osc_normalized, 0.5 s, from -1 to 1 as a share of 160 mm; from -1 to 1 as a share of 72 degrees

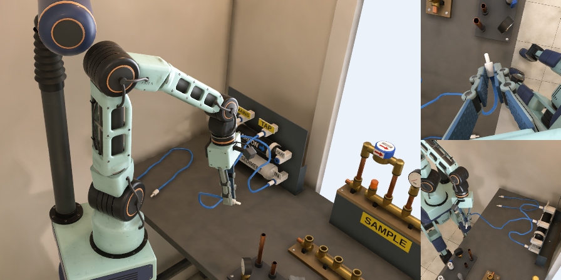R 348 12 245, 12 -12 -99, -70 -71 0, 12. Base. Camera -206 -1016 1226, 35 75 -56, 92 -39 6

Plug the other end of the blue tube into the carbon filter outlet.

[0.203, 0.254, 0.033, -0.003, -0.004, 0.359, 0.99, 0.000, 0.000, 0.000]
